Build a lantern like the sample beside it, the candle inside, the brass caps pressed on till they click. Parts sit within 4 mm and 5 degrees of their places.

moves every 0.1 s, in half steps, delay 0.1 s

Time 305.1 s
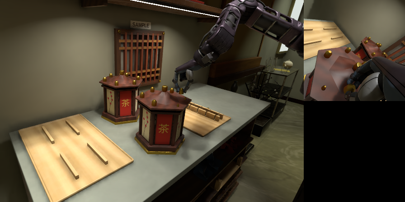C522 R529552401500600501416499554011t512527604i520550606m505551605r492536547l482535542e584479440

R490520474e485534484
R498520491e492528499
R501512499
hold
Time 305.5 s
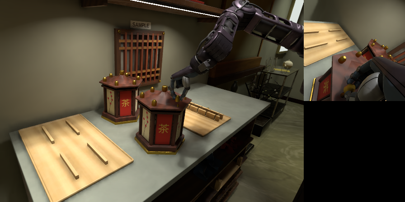C522 R526556394499600501416499554011t513527604i520550606m505551605r492536547l482535542e581486435

hold
hold
R504502499
R507504499501500501500
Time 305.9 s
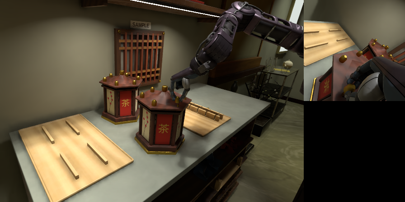C522 R526556394499600501416499554011t513527604i520550606m505551605r492536547l482535542e580486435

R507506499
R504506499
R501508499t501511497
R501510499
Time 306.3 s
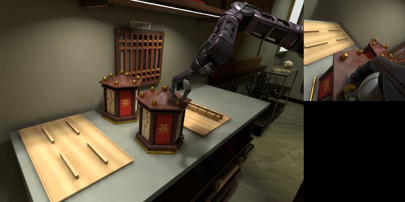C522 R527557395499600501416498554011t513527604i520550606m505551605r492536547l482535542e580487435

R501510499
R501510499
hold
hold
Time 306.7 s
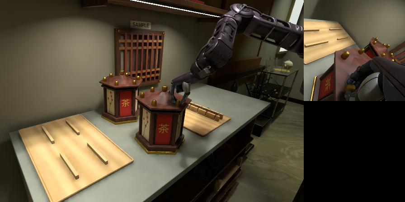C522 R527560395499600501416498554011t512527604i520550606m505551605r492536547l482535542e580488435

hold
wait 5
Rt500506498i500497499m500498499
Rt500501500i500499500m500499500
Rt500498500i500502500m500502500
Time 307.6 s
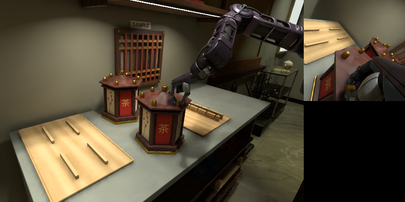C522 R527560395499600501416498554011t512527604i520550606m505551605r492536547l482535542e580488435

Rt500496500i499504500m500504500
Rt500496500i499504500m500505500
Ri500503500m500503500
R502498496t501500500i500504499r500500501l500500502
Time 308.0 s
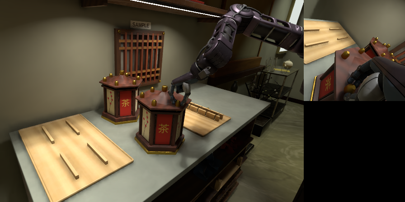C522 R527560395499600501416498554019t512523604i520553606m505554605r492536547l482535542e580488435

Rm500501500r500498505l500499502
R501494499t501500500r500499504l500498505
R501486499r500499506l500499503
R503482497
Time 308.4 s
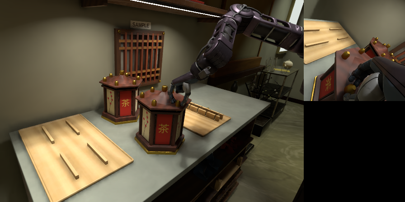C522 R527560395499600501416498554022t513523604i520557605m505556605r492534550l482534545e580488435

R506480498i500499500r500499504l500500501
R506484498r500500502l500500501
hold
Rl501500501
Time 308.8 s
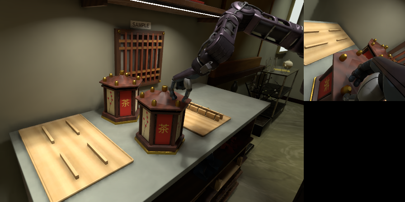C522 R528556394499600501416498554022t513522604i520557605m505556605r492534555l481533547e581486435

Rt500504500i500496500m501496500l501499502
hold
Ri500496500
Rt500503500i500496500m500496500l500500501
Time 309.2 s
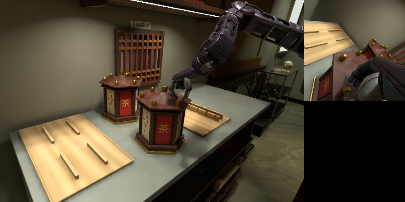C522 R527556394499600501416498554017t513525604i520554605m505553605r492534555l482533549e581486435

Rt499503500i500496500m500496500
Rt499503500i500496500m500496500
Rt500504500
Rt501505498i499498499m500498499
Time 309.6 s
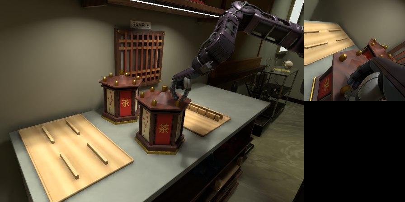C522 R527556394499600501416498554009t513528604i520549605m506549605r492534555l482533550e581486435

Rt502520492i498490496m499491496r500500498l500501498
Rt500506498i500497499m499498499r500499500l500501500
Rt502515494i499492498m499493497r500500498l500500499
Rt501506498i499496499m500498499r500500498l501500498
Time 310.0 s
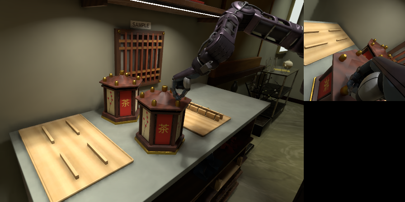C522 R527556394499600501416498554000t513538601i519545604m505544603r492534554l482533549e581486435

R503500497t499492503i500503501m501504502r500500501l500499501
R503508497t499492503l500500501
R501516499m500503502r500500502
R501522499l500500501
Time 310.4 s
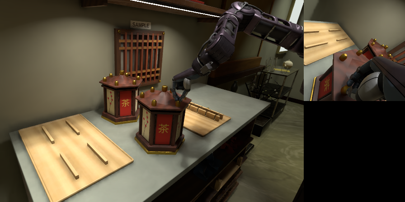C522 R528557394498600501416498554001t512533604i520547605m505545603r492533555l482533550e581486435

R501530499m500504503
R501534499t501500500m501506505
R501538499t501503500m501508506
Rt502510497i500497499m500505504r500500499l500500499e494526502
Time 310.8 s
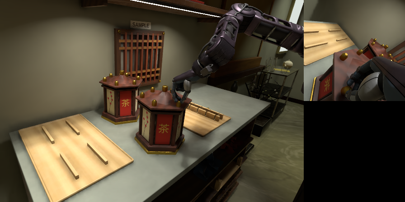C522 R528558394497600501416497554004t512528605i520548605m505542600r492534555l482533550e580488435

Rr500500498l500500498
hold
Rr500501498l501501498
hold
hold
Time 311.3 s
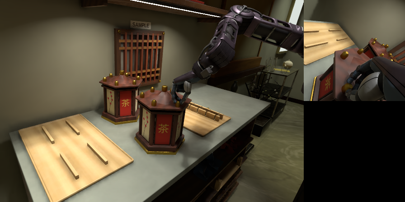C522 R528559394497600501416497554004t513530604i521551606m504542600r492534553l482533548e580489436

hold
hold
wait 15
R500514497t500505499i499496499m500502502
R499500499t500501500i500499500m500500501e503486495
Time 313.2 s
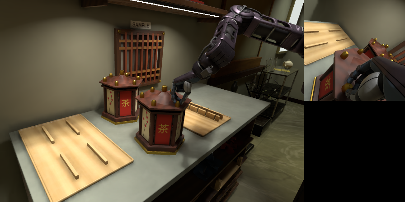C522 R528559394497600501416497554004t513531604i522552606m504542601r492535552l483534548e580489436

R499482499t500498500i500502500m500501500e508468491
R503468503t500499500i500501500m500500499e511462498
R515468516t500494500i500505500m500506501e515460511
R525480537500502500500t500488500i499509499m500514503r500500501l500500501e521456524
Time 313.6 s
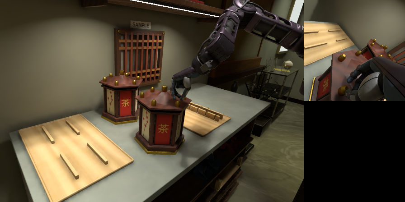C522 R528554395498600501416498554006t513530604i522553606m504543601r492535552l483534548e581484435

R536492562500506500500m501515503r500500502e525464547
R546498579499506499500m501512502e530474567
R551504588499506499500i499502500m501506501l500500501e535482579
R554510591500506497500m500503501r500500501e538488579
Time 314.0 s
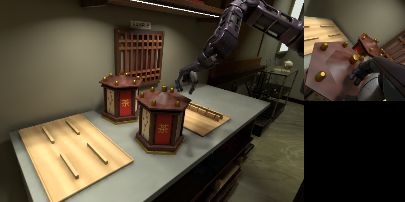C522 R536553409498600500417498556029t513519604i521561605m505559604r492534554l482534548e587477444

R554518588500506497500e539498575
R554524585501506499500r500499501l500499501e541506573
R552534582501506499500
R550540584500506497500
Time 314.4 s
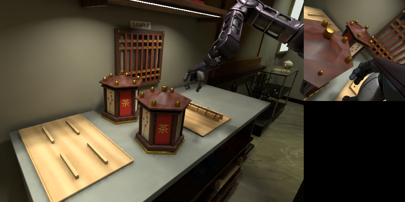C522 R547557428499600500420499560031t513518604i520562605m505561605r492534555l482533550e595476461

R549544582499506499500
R549544579500506500500
R549546577501506499500
R549548577500506497500e564556572
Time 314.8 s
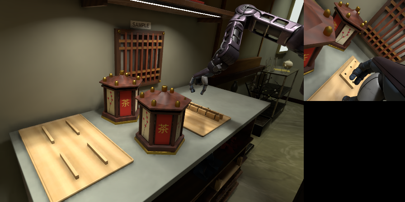C522 R558566446500600500422500563031t513518604i520562605m505561605r492534555l482533550e605482476

R549548577e579568574
R551546578500506500500e589574568
R552546577500508500500e596576557
R554546575500508500500e602572546
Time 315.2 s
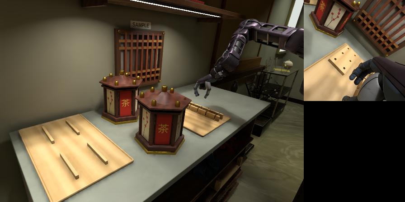C522 R569577463501600499425501566031t513518604i520562605m505561605r492534555l482533550e621495491

R554548575501506499500
R554548575501508499500
R554550575500508500500
R552550574501508501500
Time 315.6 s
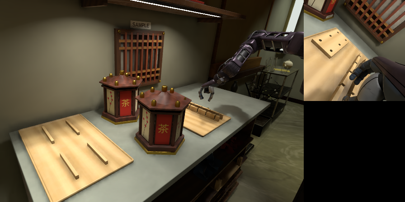C522 R580587480502600499429502570031t513518604i520562605m505561605r492534555l482533550e641507498

R548548567501506501500
R541544555500506500500
R525538534e537530497
R510530515e521532497
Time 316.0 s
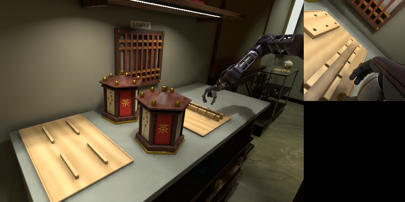C522 R590597493501600499432502574031t513518604i520562605m505561605r492534555l482533550e654511499

R504516504
hold
hold
hold
R500500497
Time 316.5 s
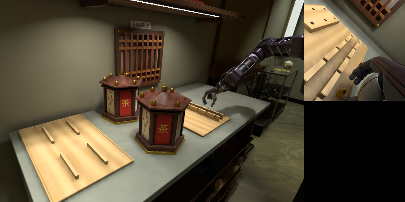C522 R591600494501600499432502574031t513518604i520562605m505561605r492534555l482533550e657515498

hold
R500504497
R500510497501500501500
R500520497t500502500i500499500m500499500
R500530497503500500500t500507499i500497499m500497499r500500499l500500499
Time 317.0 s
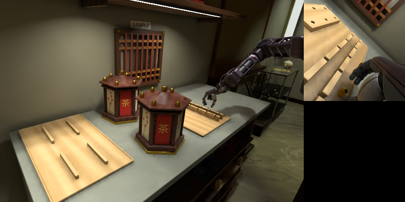C522 R591602494501600499432501574031t513518604i520562605m505561605r492534555l482533550e656516498

R499532499t500504500i500496500m500496500r499500500l501500500
R499524499501500501500t500503500i500496500m500496500l500500501
R500514497t500502501m500497501r500500501l500500501
Ri500496500m500496500
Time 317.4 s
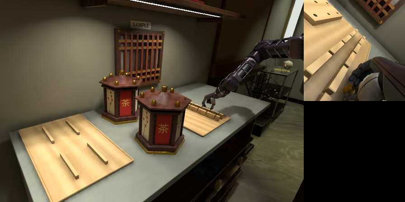C522 R591608494500600500432500574022t513522604i520557605m505557605r491534555l482533550e653519498

Rt500503500i500496500m500496500
Rt500504500i500496500m500495500
Rt500505500i500496500m500496500
Ri500496500m500495500
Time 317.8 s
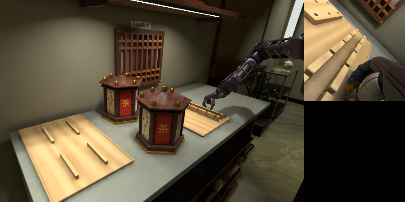C522 R591608494500600500432500574015t513525605i520553605m505552605r492534556l482533550e652519498

Rt500499500i500496500m500501500
Rt500503499i499500500m500499499
Rt500509497i499499499m500497498r500500499l500500499
R500494500t501512497i499498499m500495498r500500497l501500498
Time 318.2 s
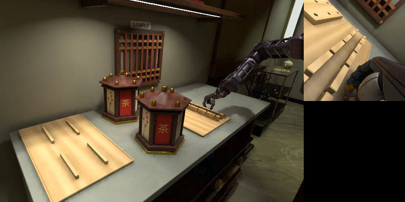C522 R591608494500600501432500574014t513525605i520551605m505552605r492534556l482533550e652519498

R499480499t501509498m500496499
R496462490t501509498i500496499m500495498l501500498
R490444477500496500500t500508498r500500498l500500498
R478436460500494500500r500500498l500500498
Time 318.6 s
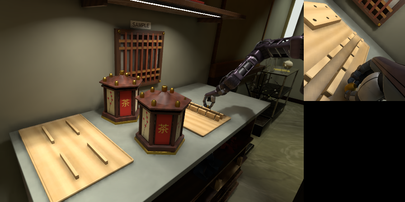C522 R590603493500600501432500574012t513528605i520552605m505552605r492533553l483533548e654517498

R465440440500492500500r500500498l500500498
R456448427500490500500t500509497r500500498l501500498e455488500
R450454419500490500500r500500498e439492498
R448458418500490500500r500500498l500501498e430496493
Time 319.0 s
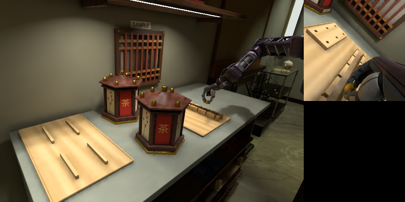C522 R582590480499600501428499569012t513528604i520552605m505552605r492533551l483533546e651515499

R450462416499490499500r500501498e423494488
R450462416499490499500t501510497i499495498m499494497
R450462416500490500500l500501499
R451462415500490500500m500494498r499501499e407470467
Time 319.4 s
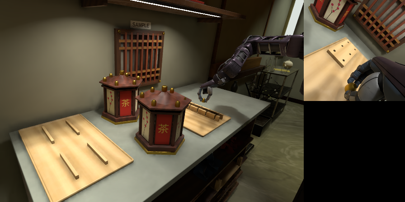C522 R571582463500600500423500564011t513528604i520551605m505551605r492534549l482534544e634514496

R451462412500490500500i499496499
R454462412500490500500
R457462412500490500500e403416433
R460462418499492501500t501512496i499495498m499494497r500501499l500501499e408396421
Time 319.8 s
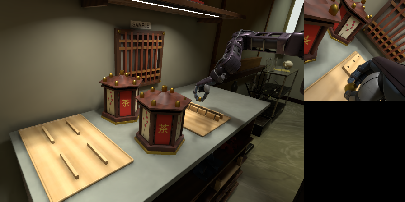C522 R561574445500600500418500558011t513528604i520551605m505551605r491535548l482535543e615508488

R462462427500494500500e430414421
R471472440500494500500r500501499e454446439
R481480458t501511497m500494498e473464460
R490488477e485478474
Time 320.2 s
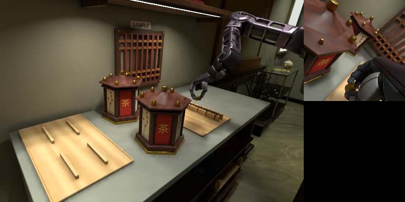C522 R553568431500600500416500554010t513528604i520551605m504551605r491536547l482535543e598490473

Re495492491
hold
hold
R502500496
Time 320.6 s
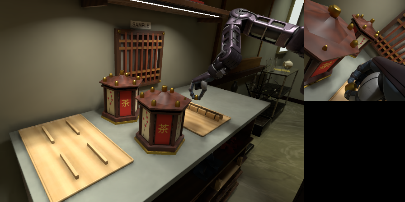C522 R553567429500600500416500554011t513528604i520551605m505551605r491536547l482536542e596487470

R499494493500498500500
R494484490500494500500
R486468481500490500500
R475452469500484500500
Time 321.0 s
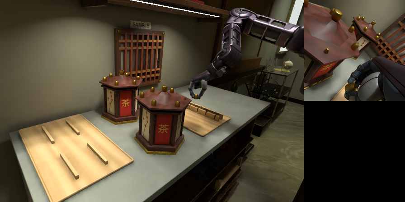C522 R551565428500600500414500551011t513528604i520551605m505551605r491536547l482536542e597487469

R460444455500478500500
R447450443501474501500e485470462
R447468443501476501500
R455490452500482500500
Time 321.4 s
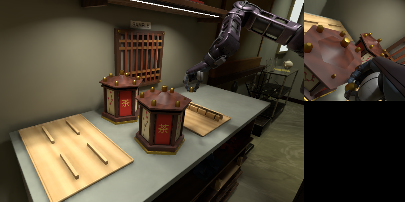C522 R542554419499600500407499537011t513528604i520551605m505551605r491536547l482536542e595481464

R471508467500488500500
R488520484
R499518496
R501508499
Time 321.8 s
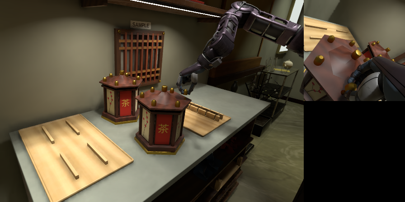C522 R537557413500600501405500530011t513528604i520551605m505551605r491536547l482536542e591482459

hold
hold
R503502497
R504504496
R504506496t500511497i499494499
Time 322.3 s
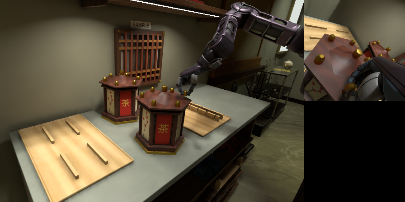C522 R537557413500600500405499530011t513528604i520551605m505551605r491536547l482536542e590483459

R504506496
R502506496
R500508497
R500510497
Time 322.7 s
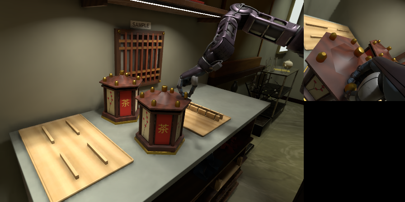C522 R537559413500600500405500530011t512528605i520551605m505551605r491536547l482536542e590484459

R501510499
R503508497
hold
R500498497
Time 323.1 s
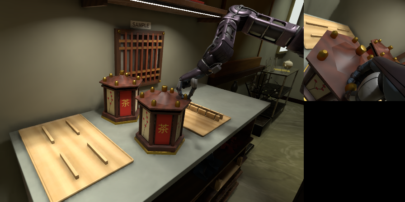C522 R537561413500600500405499530010t512528605i520551605m505551605r491536547l482536542e590486459

hold
hold
hold
hold
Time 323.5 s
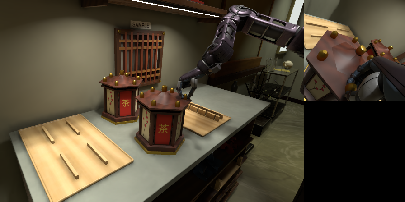C522 R537561413500600500405500530010t512528605i520551605m505551605r491536547l482536542e589486459

hold
R503500497t501508497i499496498m500496498
Rt500502500i500499500m500499500
Rt500499500i500501500m500501500
Rt500497500i500504500m500504500
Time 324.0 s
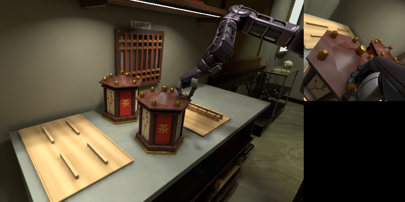C522 R537561413500600500405499530012t512527605i520551605m505551605r491536547l482536542e590486459

Rt500495500i500505500m500506500
Rt500495500i500506500m500506500r500498502l500499501
Ri500503500m500503500r500498505l501498504
Rt500499500r500499504l501497504
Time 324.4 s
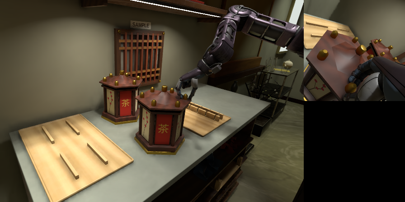C522 R537561413500600500405500530023t512522605i520557605m505557605r491535548l482535543e590486459

R500496497i500499500m501499500r500500506l500499505
R500488497r500500504
R502482496r500500504
R504478496l500500501
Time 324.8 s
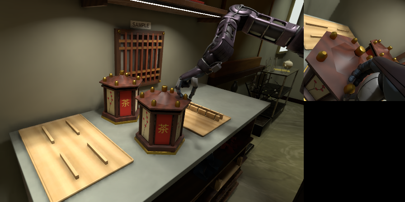C522 R537559413500600500405499530023t512522605i520557605m506557605r492534554l482533548e590485459

R504480496r500500501
R503486497l501500501
hold
hold
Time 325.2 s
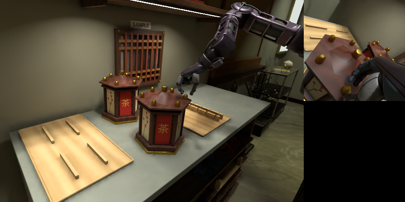C522 R538556413500600500405499530022t512522605i520557605m506557605r492534556l482533549e591483459

Rt500506500i500495500m500495500
hold
Rt500506500i500495500m500495500
Rt500505500i500495500m500495500
Rt501509497i499496499m499496498r500500499
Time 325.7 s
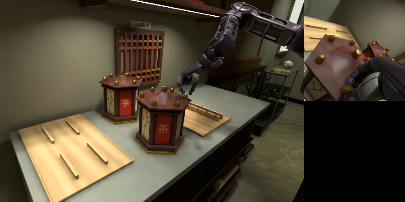C522 R537556413500600500405500530012t512527605i520552605m506552605r492534556l482533550e591483459

Rt503526488i497487495m499488494r500500498l500500498
R502502496t501511496i499495498m500495498r500500499l500499500
R502510496t502516492i499491496m500492496r500500498l500500498
R501518499t501506498i500495499m500497500r500500498l501500498
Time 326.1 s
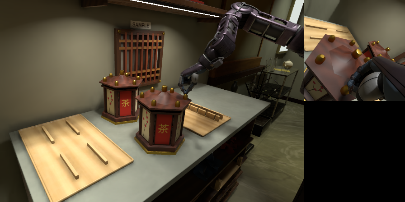C522 R537556413500600500405500530000t513540601i519546604m505545603r492534554l482533549e591483459

R501524499t501505499i499496499m499498500
R500534500t501505498m499498500r500500498l500500498
R500540500t501507497i498494498m500497499r500500498l500500498
R499542501t501504499i499496499m500500501r500500498
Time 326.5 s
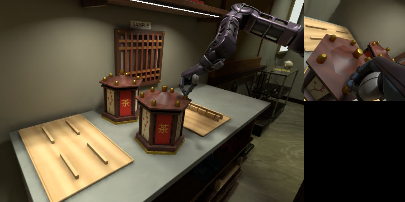C522 R538557412498600500405498530000t513540601i520546604m505543602r492534552l483533547e590485459

R500544503t500499501i500499500m500502502r500501498l500501499
Rr500501499
hold
Rr500501501l500500501
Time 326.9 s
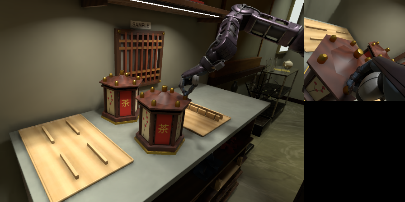C522 R538558412497600500405497530000t513538602i520547605m504542600r492534550l482534545e590485459

hold
Rr500500501
R500532503t500503499m500504504
R500522503t500501500i500499500m500501501
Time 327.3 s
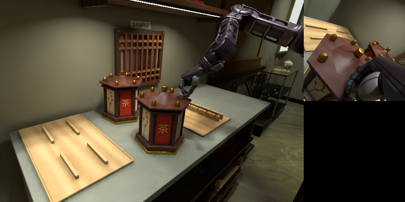C522 R538558412498600501405498530000t514534603i520546605m504540598r492535551l482534546e590486459

R499508501t500499500i500501500m500501500r500500499e501494499
R499486501t500496500i500504500m500503501e506480498
R503466503t500499500i500501500m500501500
R515454514t500495500i500505500m500505501r500500501
